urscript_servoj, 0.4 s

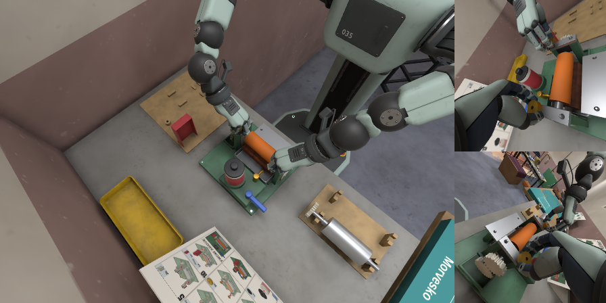R joints 124 19 33 81 1 -49 -92, 541 -82 150, 2 0 -100, -9 100 0, 20, tips 14 23 104, 20 55 105, 5 56 105, -8 35 48. L joints 137 18 27 107 10 -4 -40, 538 88 148, 0 -1 -100, -80 60 0, 20, tips 13 -24 104, 20 -55 105, 5 -57 106, -8 -35 48. Torso joints 693. Base. Camera 779 164 715, -26 -34 -90, -72 69 -5
servoj([2.1599, 0.3375, 0.5698, 1.4131, 0.0113, -0.8594, -1.6023]) # right
rq_move(193) # right
set_thumb([0.014, 0.023, 0.104]) # right
set_index([0.020, 0.055, 0.105]) # right
set_middle([0.005, 0.056, 0.105]) # right
set_ring([-0.008, 0.035, 0.048]) # right
servoj([2.3951, 0.3116, 0.4748, 1.8645, 0.1680, -0.0725, -0.6895]) # left
rq_move(193) # left
set_thumb([0.013, -0.024, 0.104]) # left
set_index([0.020, -0.055, 0.105]) # left
set_middle([0.005, -0.057, 0.106]) # left
set_ring([-0.008, -0.035, 0.048]) # left
set_torso([0.693])
set_base([0.000, 0.000, 0.0000])

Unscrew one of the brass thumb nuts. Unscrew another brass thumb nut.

servoj([1.9451, 0.0514, 0.4613, 0.8525, -0.2760, -1.5959, -2.0612]) # right
rq_move(239) # right
set_thumb([0.012, 0.039, 0.099]) # right
set_index([0.019, 0.046, 0.103]) # right
set_middle([0.004, 0.049, 0.103]) # right
set_ring([-0.009, 0.036, 0.047]) # right
servoj([2.4105, -0.0006, 0.6242, 1.8604, 0.7604, 0.0022, 0.3828]) # left
rq_move(240) # left
set_thumb([0.014, -0.038, 0.100]) # left
set_index([0.018, -0.047, 0.103]) # left
set_middle([0.005, -0.047, 0.102]) # left
set_ring([-0.008, -0.036, 0.047]) # left
set_base([0.000, 0.000, -0.0001])
